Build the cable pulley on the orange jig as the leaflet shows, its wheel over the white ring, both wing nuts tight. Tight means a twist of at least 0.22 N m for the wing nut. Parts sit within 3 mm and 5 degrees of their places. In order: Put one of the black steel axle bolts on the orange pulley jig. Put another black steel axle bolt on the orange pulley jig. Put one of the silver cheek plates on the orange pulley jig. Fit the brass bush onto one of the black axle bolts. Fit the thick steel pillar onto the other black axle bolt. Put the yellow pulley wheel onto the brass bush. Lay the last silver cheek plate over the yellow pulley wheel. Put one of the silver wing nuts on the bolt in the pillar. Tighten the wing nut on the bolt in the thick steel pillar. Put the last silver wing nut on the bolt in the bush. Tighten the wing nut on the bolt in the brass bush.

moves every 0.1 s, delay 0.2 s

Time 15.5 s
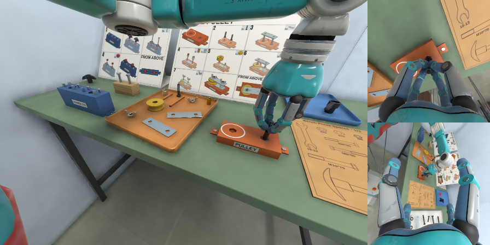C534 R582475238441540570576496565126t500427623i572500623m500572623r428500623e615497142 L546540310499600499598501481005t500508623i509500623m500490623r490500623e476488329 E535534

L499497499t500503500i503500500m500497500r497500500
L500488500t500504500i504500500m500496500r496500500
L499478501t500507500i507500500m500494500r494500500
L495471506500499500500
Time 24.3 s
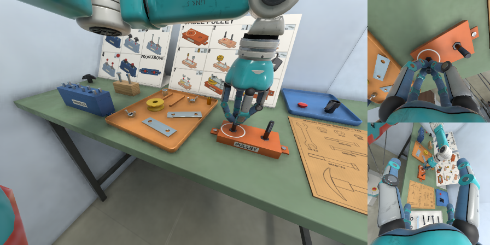C534 R582475238441540570576496565126t500427623i572500623m500572623r428500623e615496142 L531540317498600500598502481005t500509624i509500623m500490624r490500623e461489335 E535534

Lt500494497i494500497m499509496r508500496
L499499499t500498499i498500499m500503499r503500499
Lt500501500i501500500m500499500r499500500
Lt500502500i502500500m500498500r498500500
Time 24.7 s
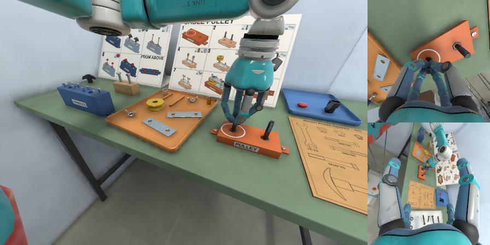C534 R582475238441540570576496565126t500427623i572500623m500572623r428500623e615496142 L531540317498600500598502481005t500509624i509500623m500490624r490500623e461489335 E535534

L500497500t500503500i503500500m500497500r497500500
L500488500t500504500i504500500m500496500r496500500
L499478500500501500500t500507500i507500500m500493499r494500500
L494471504500506500500m500495499
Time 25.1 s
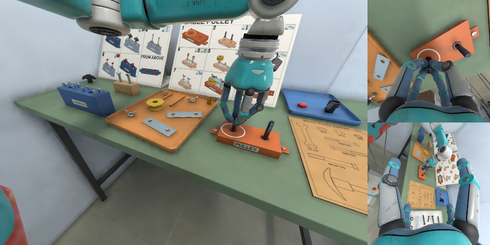C534 R582475238441540570576496565126t500427623i572500623m500572623r428500623e615496142 L530540317498600500598502481009t500511624i511500624m500488625r488500624e461488335 E535534

L487470510500511500500t500502499i502500499m500498499r499500499
L476478519500514499500t500508500i508500500m500492500r492500500
L465489527500516499500t500516500i516500500m500484500r484500500
L460496532500518500500t500515500i516500500r484500500
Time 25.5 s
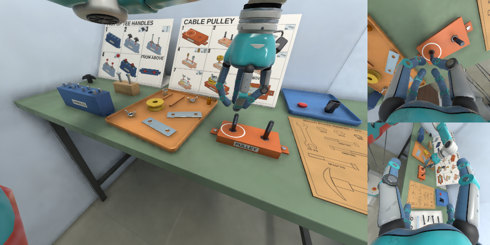C534 R582475238441540570576496565126t500427623i572500623m500572623r428500623e615496142 L528529319498600500596501473021t500517624i517500623m500483623r483500624e459482337 E535534

L459499532500518500500
L461503531500517500500m500495500
L464508528499516500500
L475519519499515500500
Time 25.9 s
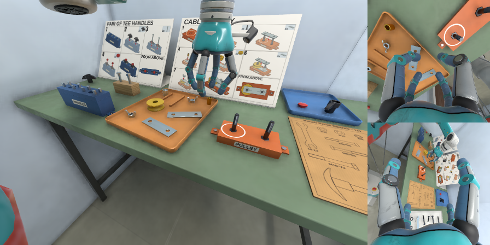C534 R582475238441540570576496565126t500427623i572500623m500572623r428500623e615496142 L512527332500600501586501449050t500533624i532500623m500469623r469500623e440479341 E535534

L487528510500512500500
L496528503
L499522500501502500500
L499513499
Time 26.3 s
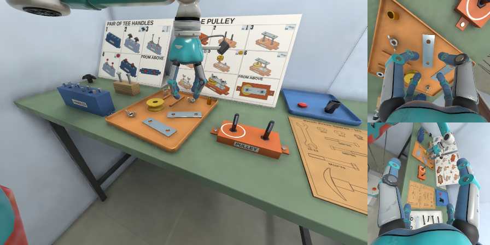C534 R582475238441540570576496565126t500427623i572500623m500572623r428500623e615496142 L501535341500600500573500432053t500533623i534500623m500467623r467500623e429481340 E535534

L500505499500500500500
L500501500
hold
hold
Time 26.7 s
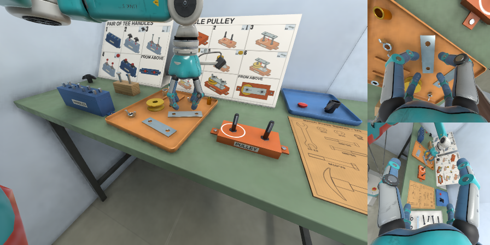C534 R582475238441540570576496565126t500427623i572500623m500572623r428500623e615496142 L501542342500600500572500431053t500533623i534500623m500466624r466500623e429484339 E535534

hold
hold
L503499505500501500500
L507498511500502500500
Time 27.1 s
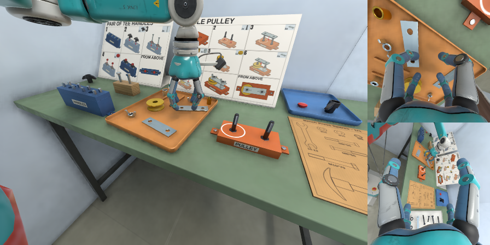C534 R582475238441540570576496565126t500427623i572500623m500572623r428500623e615496142 L501542342500600500572500431053t500533623i534500623m500466624r466500623e429484339 E535534

L511498516500503500500
L512498518500503500500
L510499515500503500500
L507499512
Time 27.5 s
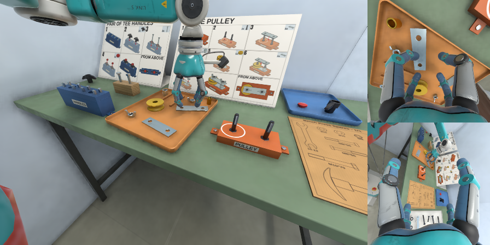C534 R582475238441540570576496565126t500427623i572500623m500572623r428500623e615496142 L505542347500600500570500428053t500533623i534500623m500466624r466500623e432484340 E535534

L504499507
L502498503
L500498501500501500500
hold
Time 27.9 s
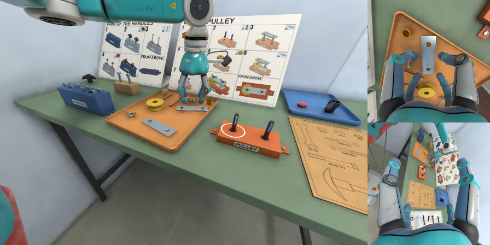C534 R582475238441540570576496565126t500427623i572500623m500572623r428500623e615496142 L507542352500600500568500427053t500533623i534500623m500466624r466500623e436484340 E535534

L500499499
L500499499
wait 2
L499505499
L499512499501500499500
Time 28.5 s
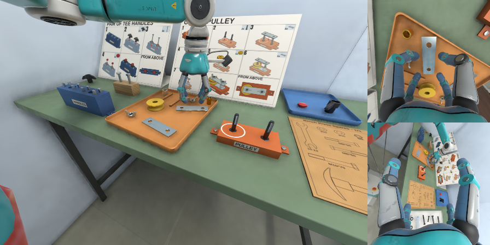C534 R582475238441540570576496565126t500427623i572500623m500572623r428500623e615496142 L508542352500600500568500426053t500533623i534500623m500466624r466500623e436484340 E535534

L500515499
L500513500
L500510500
L499506499t500495500i496500500m500505500r504500500
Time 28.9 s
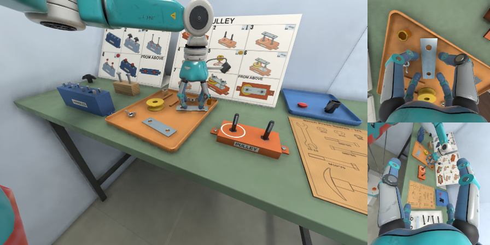C534 R582475238441540570576496565126t500427623i572500623m500572623r428500623e615496142 L508547352500600501568500426053t500533623i534500623m500466623r466500623e436486340 E535534

L499503499t500494500i495500500m500506500r505500500
Lt500494500m500506500r505500500
L500500500t500494500i495500500m500503500r505500500
Lt500499500i495500500m500500499r505500500
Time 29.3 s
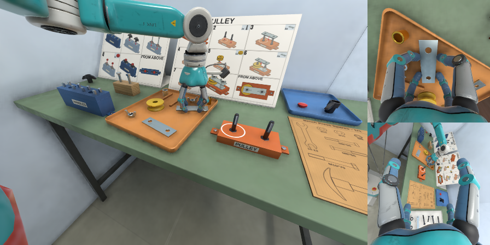C534 R582475238441540570576496565126t500427623i572500623m500572623r428500623e615496142 L507550352501600501568500426045t500529623i530500623m500470624r470500623e436488339 E535534

Li501500500r505500500
Lt500492497i491500497m500511496r509500497
Lm500511497r508500497
Lr508500497
Lt500494498i490500497m500511497r510500496
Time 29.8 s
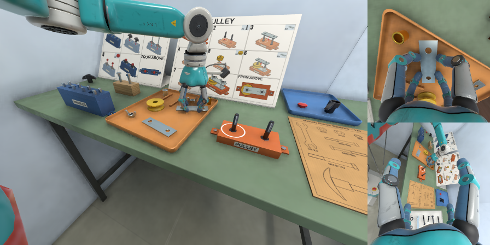C534 R582475238441540570576496565126t500427623i572500623m500572623r428500623e615496142 L508550352501600501568500426041t500526623i529500623m500472623r474500623e436488339 E535534

Lt500493497i488500496m500513496r511500495
L499500500t500492497i487500496m500514496r512500495
Lt500491497i486500495m500516495r514500495
L499497500t500490496i484500494m500517494r515500494
L499489500i483500494m500518494r516500494
L500480500t500489496i482500493m500519493r518500493
L500474500t500488495i481500492m500521492r519500492
L500472499t500487494i479500491m500522491r520500491
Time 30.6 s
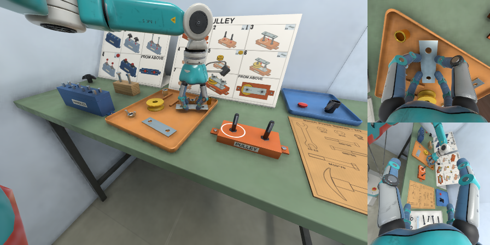C534 R582475238441540570576497565126t500427623i572500623m500572623r428500623e615496142 L507547352500600501568500426038t500524623i528500623m500472623r473500623e436487339 E535534

L500471500500501500500t500486494i478500491m500523490r522500490
L500471498499502500500t500485493i477500490m500524489r523500489
L504470494500504500500t500484493i476500489m500526488r524500488
L510471487500506500500t500483492i474500488m500527487r525500488
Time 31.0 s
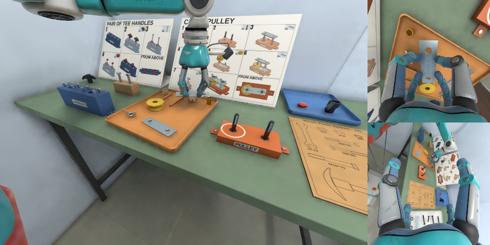C534 R582475238441540570576496565126t500427623i572500623m500572623r428500623e615496142 L507536352500600501567500426038t500524623i528500623m500472623r474500623e435482340 E535534

L520479476500508500500
L528489465500509501500
L531495461500510501500
L532496460500510500500
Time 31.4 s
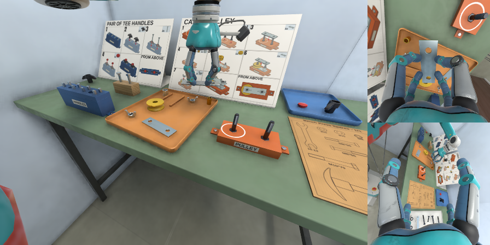C534 R582475238441540570576496565126t500427623i572500623m500572623r428500623e615496142 L514526344501600500559500419038t500524623i528500623m500472623r474500623e439477341 E535534

L532497459500510499500
L532498459500510500500
L531500461500510500500
L527503465500509500500
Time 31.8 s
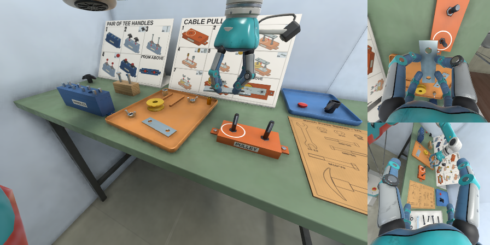C534 R582475238441540570576496565126t500427623i572500623m500572623r428500623e615496142 L527525326500600501546500411038t500524623i528500623m500472623r474500623e454478339 E535534

L518508476500507499500
L508511489500505499500
L503509496e503510497
L502506497500501500500
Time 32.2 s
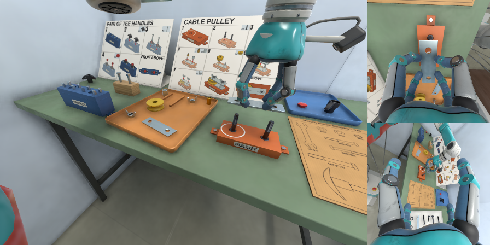C534 R582475238441540570576496565126t500427623i572500623m500572623r428500623e615496142 L537528314500600501535501406038t500524623i528500623m500472623r474500623e468479335 E535534

L501503498
hold
hold
hold
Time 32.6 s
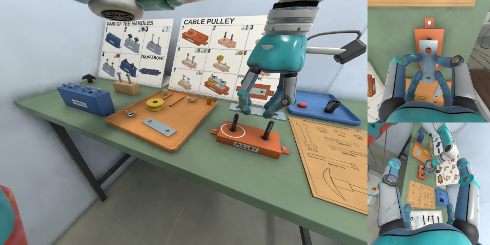C534 R582475238441540570576496565126t500427623i572500623m500572623r428500623e615496142 L538531313500600501534501406038t500524623i528500623m500472623r474500623e469482334 E535534

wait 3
L499502499500501499500
L499505498
L499506499
L500505499
L500504499499500500500
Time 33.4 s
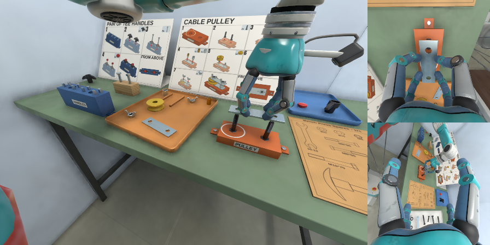C534 R582475238441540570576496565126t500427623i572500623m500572623r428500623e615497142 L538532313501600501533500406038t500524623i528500623m500472623r474500623e468483334 E535534

L500503499
L500502500
L499502500
L499501499
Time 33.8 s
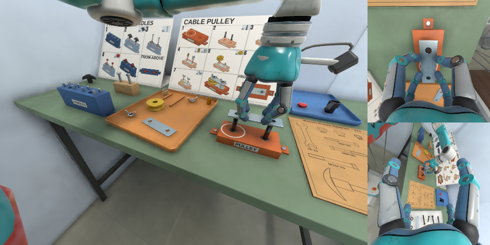C534 R582475238441540570576496565126t500427623i572500623m500572623r428500623e615497142 L538535313501600500533499406038t500524623i528500623m500472623r474500623e468484334 E535534

hold
hold
hold
hold
L500505500
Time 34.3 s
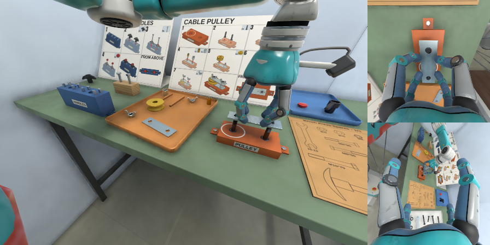C534 R582475238441540570576496565126t500427623i572500623m500572623r428500623e615496142 L538536313501600500533499406038t500524623i528500623m500472623r474500623e468485334 E535534

L500512500
L500515500
L500515500
L499512499
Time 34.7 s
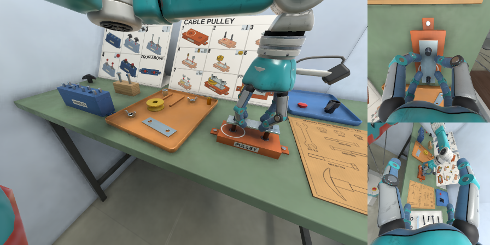C534 R582475238441540570576496565126t500427623i572500623m500572623r428500623e615496142 L538540313501600500533499406038t500524623i528500623m500472623r474500623e468486333 E535534

L499509499
L500504499
hold
hold
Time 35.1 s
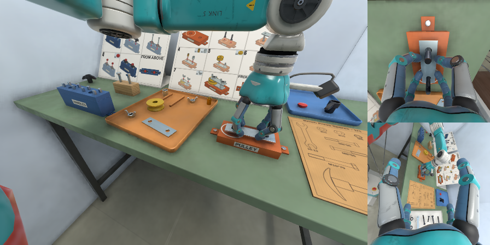C534 R582475238441540570576496565126t500427623i572500623m500572623r428500623e615496142 L538545313501600500533499406038t500524623i528500623m500472623r474500623e468489333 E535534

hold
L499499500t500485493i476500489m500525489r523500489
Lt500494497i487500495m500513495r512500495
Lt500505500i501500499m500499499r498500499
L500497500t500510501i506500500m500494500r493500500
L500488500t500511501i507500500m500493500r492500500
L500479499t500506501
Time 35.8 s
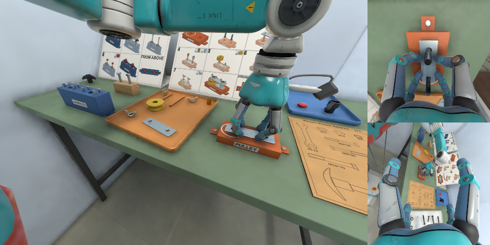C534 R582475238441540570576496565126t500427623i572500623m500572623r428500623e615496142 L538545313501600500533499406041t500526622i528500623m500472623r473500623e468490333 E535534

L499472499i502500500m500498500r497500500
L499469501
L497469509t500499500
L494472519500501500500t500495499i496500500m500504500r504500500
